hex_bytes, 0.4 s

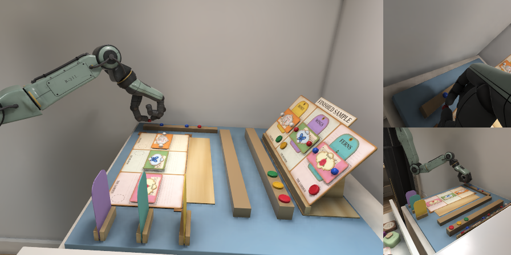R -134 325 853, 4 100 1, 92 -4 39, 0, tips 22 42 128, 24 69 131, 8 52 83, -13 49 74. Camera 378, 1 37 93, 100 -4 0

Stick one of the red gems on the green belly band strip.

3607937A18087F48A1FFF80080080080080080080080080080080D7F8
